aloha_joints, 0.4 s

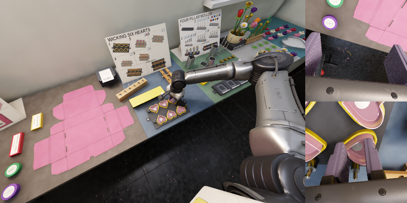R joints 92 68 -115 112 81 -68 -49, 440 -377 822, 0 0 -100, 100 9 0, 25. L joints 100 48 -92 69 94 -97 21, 620 407 1043, 0 0 -100, 0 -100 0, 94. Torso joints 269. Camera 215 -42 1403, 42 -32 -85, -61 -79 0
[1.744, 0.846, -1.606, 1.210, 1.645, -1.699, 0.368, 1.00, 1.600, 1.186, -2.000, 1.958, 1.420, -1.195, -0.863, 0.27, 0.269]

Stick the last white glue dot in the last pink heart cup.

[1.744, 0.845, -1.606, 1.208, 1.645, -1.699, 0.366, 1.00, 1.635, 1.149, -1.953, 1.930, 1.468, -1.246, -0.876, 0.27, 0.269]
